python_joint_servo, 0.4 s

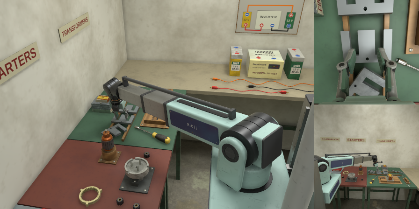R joints 39 81 131 171 -16 -69 56, 639 -547 59, 0 -34 -94, -100 0 0, 44. Torso joints 701. Base. Camera 167 666 890, 19 -84 -51, -98 -20 -3
arm.servo_j([0.674, 1.415, 0.131, 0.171, -0.286, -1.209, 0.973])
arm.gripper.move(0.044)
torso.move(0.701)
base.move(0.000, 0.000, 0.000)

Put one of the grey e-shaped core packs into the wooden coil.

arm.servo_j([0.682, 1.386, 0.136, 0.176, -0.287, -1.178, 0.973])
